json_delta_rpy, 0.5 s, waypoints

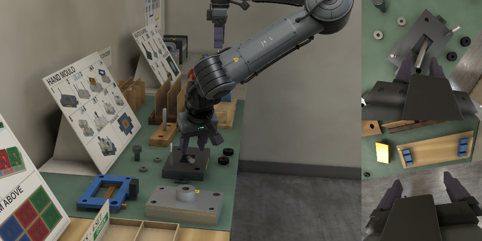R 250 -199 283, 0 0 -100, 0 -100 0, 94. L 283 308 82, 18 -50 -85, -89 -45 7, 40. Base. Camera 148 1473 536, 13 -94 -31, -99 -14 1

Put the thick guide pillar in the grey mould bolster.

{"right": {"position": {"x": 0.1, "y": 0.1, "z": 0.1}}, "left": {"position": {"x": 1.7, "y": -3.4, "z": -2.4}, "rotation": {"roll": -5.1, "pitch": -7.1, "yaw": -12.8}}, "base": {"forward": 0.0, "left": 0.2, "turn_left": 0.0}}
